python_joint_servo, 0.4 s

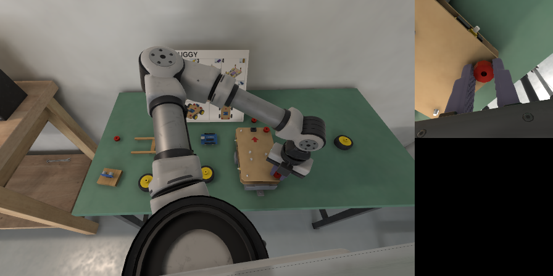R joints -13 102 101 132 88 74 102, 459 -276 79, 0 1 -100, -65 -76 0, 22. Torso joints 652. Base. Head -7 54. Camera 242 -9 634, 58 -7 -81, -13 -99 0
arm.servo_j([-0.225, 1.776, 1.758, 2.312, 1.536, 1.298, 1.784])
arm.gripper.move(0.022)
torso.move(0.652)
base.move(0.000, 0.000, 0.000)
head.move(-0.128, 0.948)

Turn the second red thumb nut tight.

arm.servo_j([-0.225, 1.776, 1.758, 2.312, 1.537, 1.298, 1.819])
arm.gripper.move(0.037)
